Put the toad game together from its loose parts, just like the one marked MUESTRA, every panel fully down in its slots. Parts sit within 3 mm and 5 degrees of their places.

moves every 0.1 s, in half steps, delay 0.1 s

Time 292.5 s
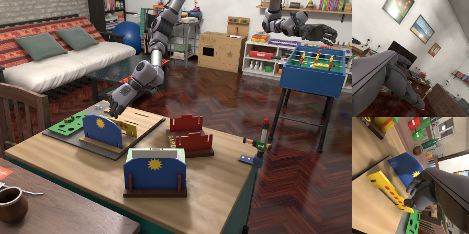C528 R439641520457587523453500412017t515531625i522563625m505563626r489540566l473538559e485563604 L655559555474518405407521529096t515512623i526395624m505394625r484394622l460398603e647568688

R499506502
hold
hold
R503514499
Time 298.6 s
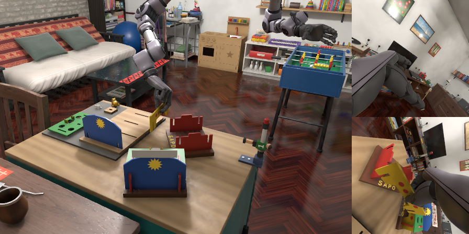C528 R488627509487586450597500475001t514540625i521556625m505555626r488542556l472540551e466549609 L655559555474518405407521529096t515512623i526395624m505394625r484394622l460398603e647568688

R534490489503462499500
R537492489502464501500
R540496488500464500500
R538504490500470500500
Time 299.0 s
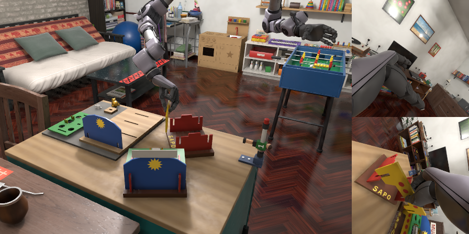C528 R497625507502586449600501506001t514540625i521556625m505555626r488542556l472540551e471552601 L655559555474518405407521529096t515512623i526395624m505394625r484394622l460398603e647568688

R536512490500478500500
R523522494502488501500
R511528498
R503520499
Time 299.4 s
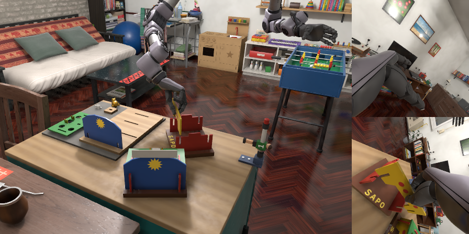C528 R504629505509586450598501521001t514540625i521556625m505555626r488542556l472540551e479557596 L655559555474518405407521529096t515512623i526395624m505394625r484394622l460398603e647568688

hold
hold
hold
R500504500
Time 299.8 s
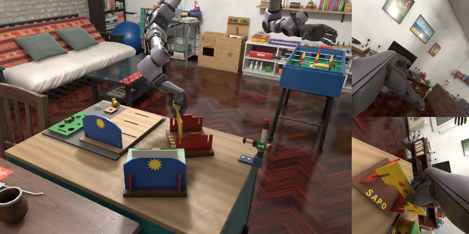C528 R504630505509586450598502520001t514540625i521556625m505555626r488542556l472540551e479557596 L655559555474518405407521529096t515512623i526395624m505394625r484394622l460398603e647568688

R498510499
R498512499
R500512500
R500520500
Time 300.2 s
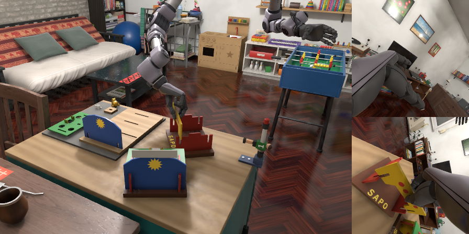C528 R504633505509586450598501520001t514540625i521556625m505555626r488542556l472540551e481558595 L655559555474518405407521529096t515512623i526395624m505394625r484394622l460398603e647568688

R500528500
R500530500
R500524500
R500512500
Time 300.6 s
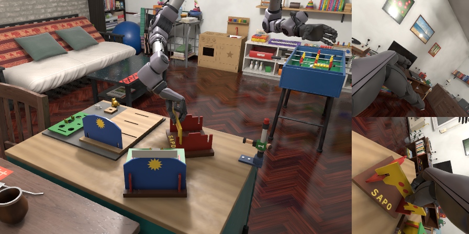C528 R504639505509586450598501520001t514540625i521556625m505555626r488542556l472540551e485560593 L655559555474518405407521529096t515512623i526395624m505394625r484394622l460398603e647568688

hold
hold
R500502500
hold
R500502500
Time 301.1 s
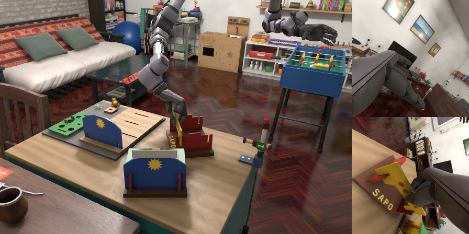C528 R504640505509586450598502520001t514540625i521556625m505555626r488542556l472540551e485560592 L655559555474518405407521529096t515512623i526395624m505394625r484394622l460398603e647568688

hold
hold
hold
R500504500
R502508501
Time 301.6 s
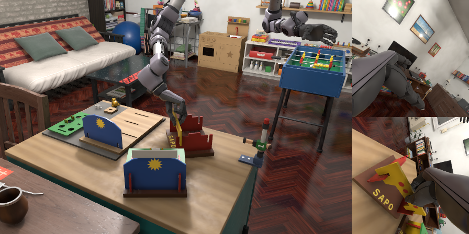C528 R504640505509586450598502520001t514540625i521556625m505555626r488542556l472540551e486560592 L655559555474518405407521529096t515512623i526395624m505394625r484394622l460398603e647568688

R502510501498498499500
R500510500
R500506500500500500500
hold
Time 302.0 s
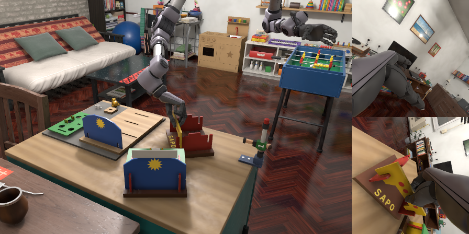C528 R504642505510586450598501521001t514540625i521556625m505555626r488542556l472540551e487560591 L655559555474518405407521529096t515512623i526395624m505394625r484394622l460398603e647568688

hold
R500510500
R500522500
R500528500
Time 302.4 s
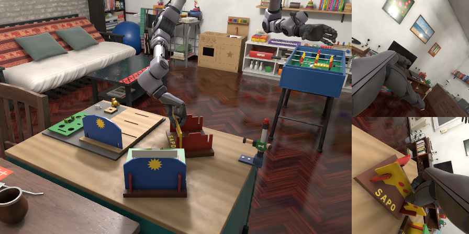C528 R504644505510586450598501521001t514540625i521556625m505555626r488542556l472540551e487561591 L655559555474518405407521529096t515512623i526395624m505394625r484394622l460398603e647568688

R500528500
R500522500
R500516500t502512496i499494498m500493497
Rt501504499i500498499m500498499
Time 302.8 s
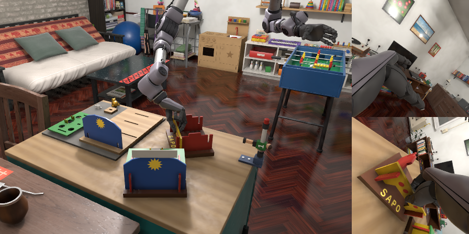C528 R504649505510586450598501521001t515539625i521556625m505555626r488542556l472540551e492561586 L655559555474518405407521529096t515512623i526395624m505394625r484394622l460398603e647568688

Rt500499500i500501500m500501500
hold
Rt500499500i500501500m500501500
Ri500501500m500501500
Rt500497500i500503500m500503500
Rt500493499i501506500m500506499r500499503l500499502
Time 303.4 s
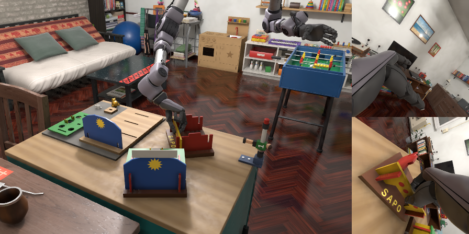C528 R504650505510586450598501521006t515537625i521558625m505557626r488542556l472540551e492561586 L655559555474518405407521529096t515512623i526395624m505394625r484394622l460398603e647568688

Rt500493499i501507500m500506499r500498506l500499504
Ri500504500r500498508l500499504
Ri500501500l500499505
Ri500499500r500500504l500499504
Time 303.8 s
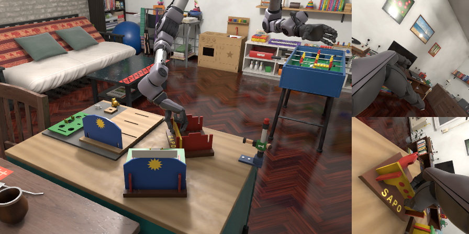C528 R504650505510586450598501521019t514530624i522564625m505563625r489540563l473539555e492561586 L655559555474518405407521529096t515512623i526395624m505394625r484394622l460398603e647568688

Rl500499504
Rr500500502
hold
hold
R498482499
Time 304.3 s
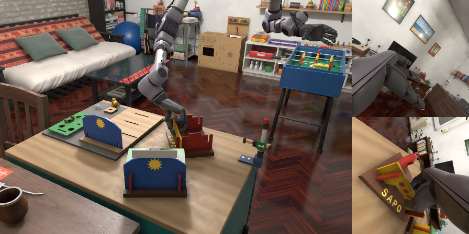C528 R504650505510586450598501521019t514530624i522564625m505564625r489540566l473537560e492561586 L655559555474518405407521529096t515512623i526395624m505394625r484394622l460398603e647568688

R500464500t501498500i500502500m500502500
R507450507t501495500i501506500m500505500
R516438516t500491500i501509500m500509500
R524430526t500489500i501510500m500510500
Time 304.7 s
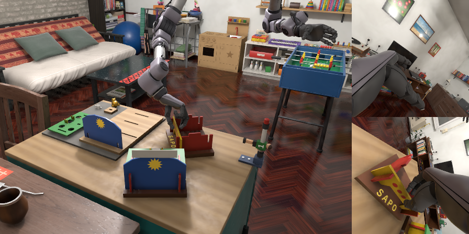C528 R505641506509586450598502521025t515527624i522567625m505567625r489540566l473537560e484560595 L655559555474518405407521530096t515512623i526395624m505394625r484394622l460398603e648568688

R527430531t500489500i501511500m500511500
R525442527t500489500i501511500m500511500
R521456519t500489500i501511500m500511500
R512474511t500488500i501511500m500511500
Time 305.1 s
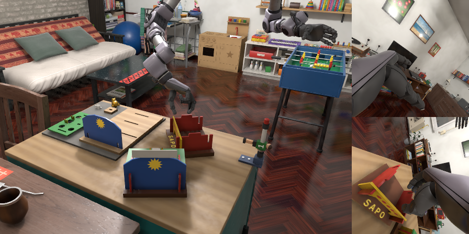C528 R510628512509586450598502521049t515515624i523579625m505579625r489540566l473537560e476557603 L655559555474518405407521530096t515512623i526395624m505394625r484394622l460398603e648568688

Rt500488500i501511500m500511500
Rt500488500i501511500m500511500
Rt500492500
hold
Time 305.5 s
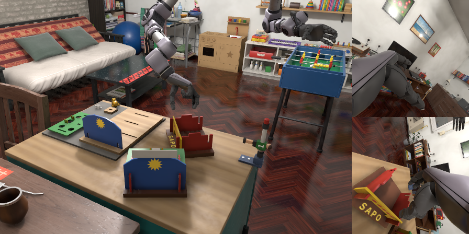C528 R511625513509586450598501521081t515499624i525595626m505594626r489540566l473537560e474556605 L655559555474518405407521529096t515512623i526395624m505394625r484394622l460398603e647568688

B500499499
B502495495
R500500500 B505486488
B509476479
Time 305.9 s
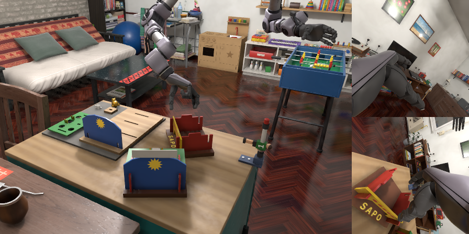C528 R509625513509586450598501520085t515496624i525597626m505597625r489540566l473537560e471556605 L653559553473518405407521530096t515512623i526395624m505394625r484394622l460398603e646568685

B512466470
B515458463
B517451456
B519445451
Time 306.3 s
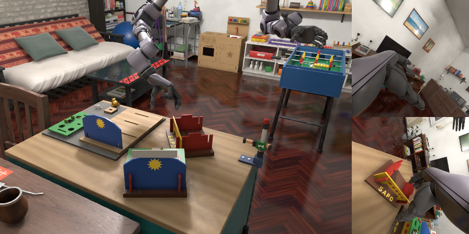C528 R487625511505586449599501512085t515496624i525597626m505597625r489540566l473537560e458556606 L634559539466518408410521538096t515512623i526395624m505394625r484394622l460398603e638568673

B520441448
B520438446
B520438445
B520438445
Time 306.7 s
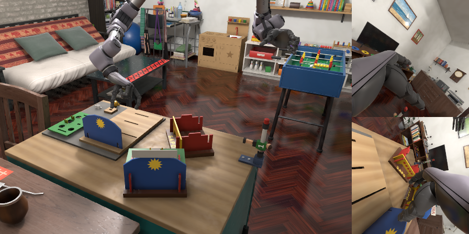C528 R438625513496586449600501494085t515496624i525597626m505597625r489540566l473537560e423556613 L588559514450518416418521553096t515512623i526395624m505394625r484394622l460398603e613568642

B520442448
B519446452
B517450456
B514458463
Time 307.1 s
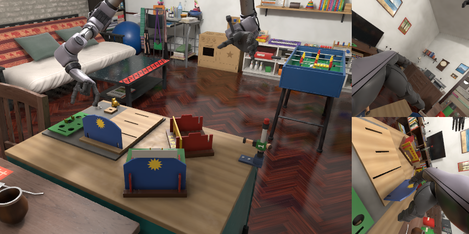C528 R396625522488586450598501478085t515496624i525597626m505597625r489540566l473537560e399556622 L544559499437518425428521566096t515512623i526395624m505394625r484394622l460398603e591568622

B512465469
B509474477
B506484485
hold
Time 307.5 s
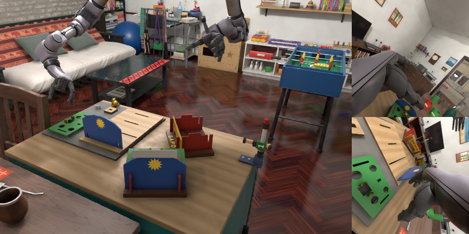C528 R375625529484586452596501470085t515496624i525597626m505597625r489540566l473537560e389556628 L521559495431518430433521571096t515512623i526395624m505394625r484394622l460398603e580568615

hold
hold
hold
hold
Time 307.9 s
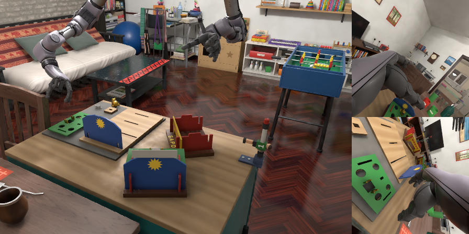C528 R374625530483586452595501469085t515496624i525597626m505597625r489540566l473537560e387556629 L519559495430518431434521572096t515512623i526395624m505394625r484394622l460398603e579568614

hold
hold
R511512502507502497500
R523526506511504495500
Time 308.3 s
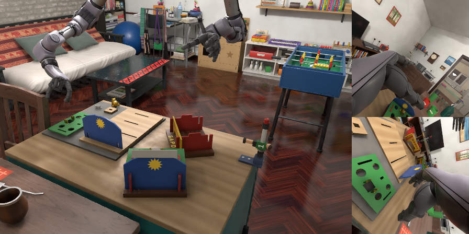C528 R374626531484587454595501469085t515496624i525597626m505597625r489540566l473537560e388557628 L519559495430518431434521572096t515512623i526395624m505394625r484394622l460398603e579568614

R530536506517506492500
R530542509524508490500
R532544507528510488500
R532546507529512486500
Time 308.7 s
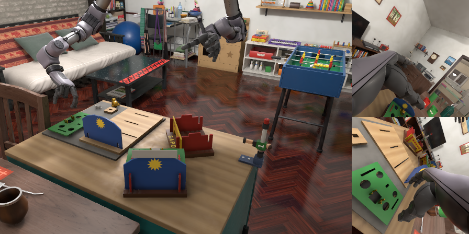C528 R381635533488595470593500464085t515496624i525597626m505597625r489540566l473537560e396563623 L519559495430518431434521572096t515512623i526395624m505394625r484394622l460398603e579568614

R527548506529512486500
R524548504528510488500
R522546503527508489500
R518546502523508491500
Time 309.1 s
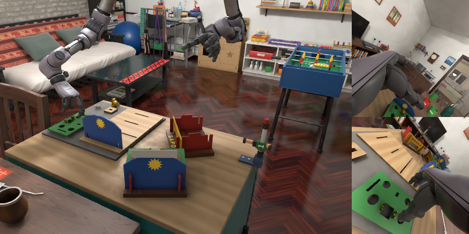C528 R387646535496600491590499456085t515496624i525597626m505597625r489540566l473537560e403567611 L519559495430518431434521572096t515512623i526395624m505394625r484394622l460398603e579568614

R512542503516506494500
R506536502511504495500
R502520501
hold
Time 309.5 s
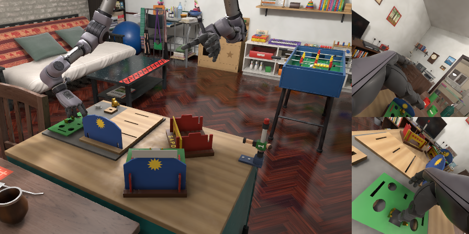C528 R389654536500600500588500453085t515496624i525597626m505597625r489540566l473537560e405568603 L519559495430518431434521572096t515512623i526395624m505394625r484394622l460398603e579568614

hold
R500516500
R499530497
R501530496
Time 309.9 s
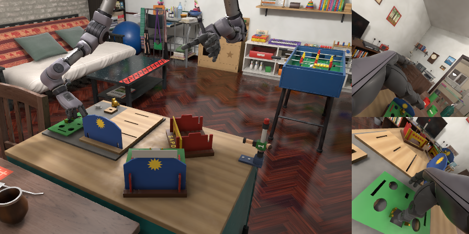C528 R389657536500600500588500453085t515496624i525597626m505597625r489540566l473537560e406568600 L519559495430518431434521572096t515512623i526395624m505394625r484394622l460398603e579568614

R500522500
R500512500
hold
hold
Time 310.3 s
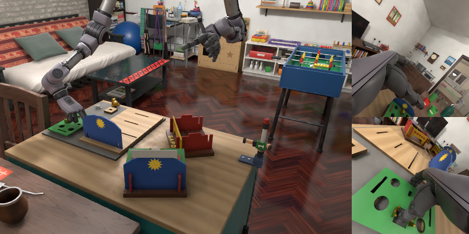C528 R389660536500600500588500453085t515496624i525597626m505597625r489540566l473537560e406568597 L519559495430518431434521572096t515512623i526395624m505394625r484394622l460398603e579568614

R500500500t500502500i500499500m500499500
Rt500505500i500495500m500495500
Rt500509500i499492500m500492500
Rt500510500i499490500m500489500
Rt500503500i500499500m500499500
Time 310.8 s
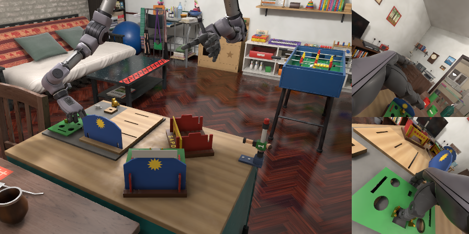C528 R389660536500600500588500453071t515504624i524589626m505589626r489540566l473537560e407568597 L519559495430518431434521572096t515512623i526395624m505394625r484394622l460398603e579568614

Rt500506500i500499500m500498499r500500498l500500499
Rt501513500i500496500m500496499r500500497l500500497
Rt501515500i500494500m500494499
R500498500t501515500i499492500m500491500r500500497
R500492500i499491500r500500497l500500498
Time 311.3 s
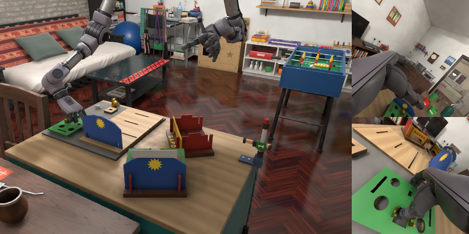C528 R389660536500600500588500453069t515506624i524590625m505590625r489540563l473538557e407568597 L519559495430518431434521572096t515512623i526395624m505394625r484394622l460398603e579568614

R500482500502498501500l500500498
R500468500t501515499r500500497l500500498
R502454501500500500500m500492499l500500498
R504436501
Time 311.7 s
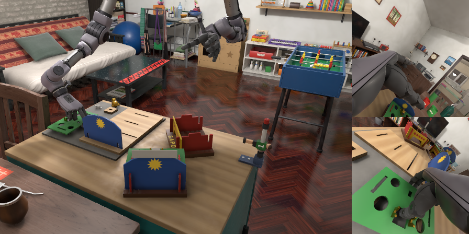C528 R389655535499600500589501454068t515505624i524589625m505589626r489540560l473537555e406568603 L519559495430518431434521572096t515512623i526395624m505394625r484394622l460398603e579568614

R510418500r500501498l500501498
R514406497
R516406499
R517408497r500501498l500501499
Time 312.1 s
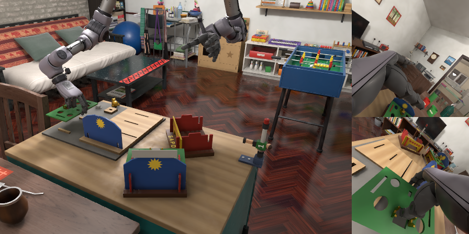C528 R391639535499600500589501454068t515505624i524589625m505589625r488541558l473538553e403568612 L519559495430518431434521572096t515512623i526395624m505394625r484394622l460398603e579568614

R516420499
R513434499
R510452500i500493500r500501500l500501499
R507472497
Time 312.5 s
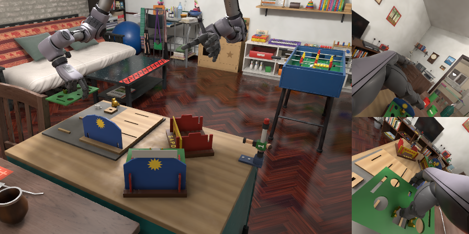C528 R395620535499600500589501454068t515505624i524589625m505589625r488542556l472539552e397564620 L519559495430518431434521572096t515512623i526395624m505394625r484394622l460398603e579568614

R501492498
hold
hold
B500501501
B499507507
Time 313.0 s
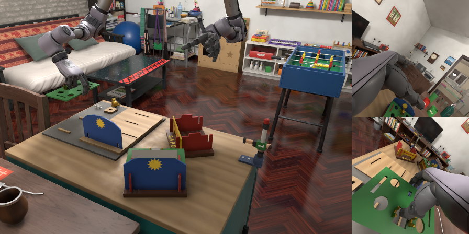C528 R395618535499600500589501454068t515505624i524589625m505589625r488543556l472540551e397564620 L519559495430518431434521572096t515512623i526395624m505394625r484394622l460398603e579568614

B498517518
B496529531
B494541543
B492550553
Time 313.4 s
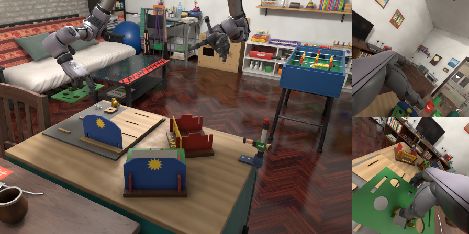C528 R410617527499600500592501460068t515505624i524589625m505588625r488543556l472540551e408564610 L536559496435518426429521567096t515512623i526395624m505394625r484394622l460398603e590568621

B490555560
B489559564
B489562567
B489562567
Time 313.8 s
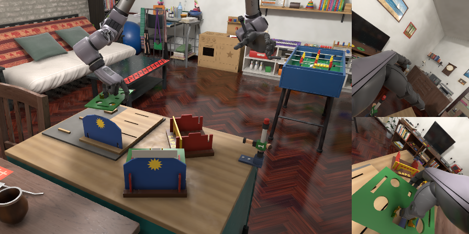C528 R452617512499600500598501478068t515505624i524589625m505588625r488543556l472540551e437564592 L582559504450518415418521553096t515512623i526395624m505394625r484394622l460398603e613568638

B489558563
B490554558
B492546550
B494535539
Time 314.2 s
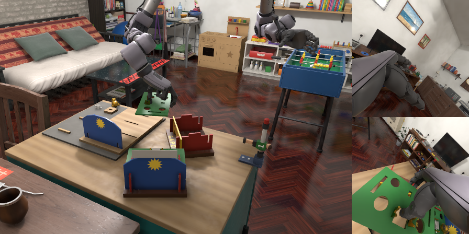C528 R498618505499600500600501497068t515505624i524589625m505589625r488543556l472540551e465564581 L627559522467519407409521537096t515512623i526395624m505394625r484394622l460398603e631568657

B496525528
B498513515
hold
hold
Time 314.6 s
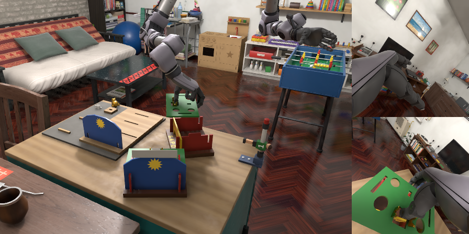C528 R515618504499600500600501504068t515505624i524589625m505589625r488543556l472540551e474564578 L643559531474518405407521530096t515512623i526395624m505394625r484394622l460398603e635568664

hold
hold
hold
hold
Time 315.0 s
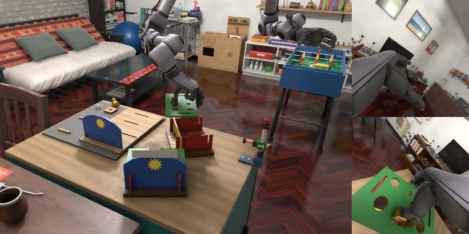C528 R514618504499600500600501504068t515505624i524589625m505589625r488543556l472540551e473564578 L642559530474518405407521530096t515512623i526395624m505394625r484394622l460398603e634568664

R509516504500498500500
R519534508498494499500
R528550512497488501500
R530558513497486501500
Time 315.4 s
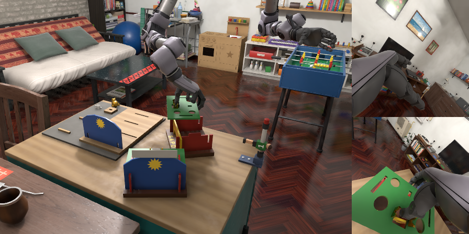C528 R516621505500600500600500506068t515505624i524589625m505589625r488543556l472540551e477566579 L642559530474518405407521530096t515512623i526395624m505394625r484394622l460398603e634568664

R528558512497486501500
R522552510497488501500
R514542505
R504530501
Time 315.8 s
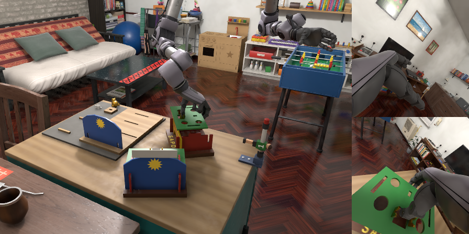C528 R523635508500600498599500516068t515505624i524589625m505589625r488543556l472540551e490571579 L642559530474518405407521530096t515512623i526395624m505394625r484394622l460398603e634568664

R500516500
hold
hold
hold
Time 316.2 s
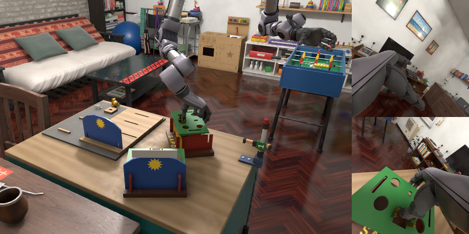C528 R523638508500600497599500516068t515505624i524589625m505589625r488543556l472540551e491572579 L642559530474518405407521530096t515512623i526395624m505394625r484394622l460398603e635568664

hold
Rt500516500
hold
R497500501
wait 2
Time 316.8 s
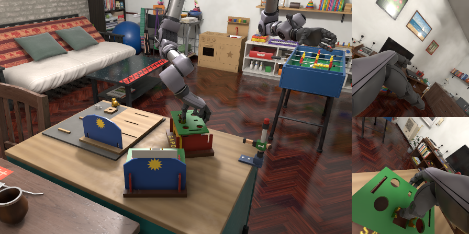C528 R522638508500600497599500516068t514505624i524588625m505589625r488543556l472540551e490572579 L642559530474518405407521530096t515512623i526395624m505394625r484394622l460398603e635568664

hold
R501504498
R499510497
R498512499500502500500
R500512500
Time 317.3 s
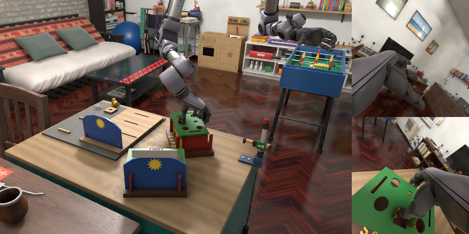C528 R522640507500600497599500516068t514505624i524588625m505589625r488543556l472540551e491572579 L642559530474518405407521530096t515512623i526395624m505394625r484394622l460398603e635568664

R500516500
R500518500
R500512500
hold
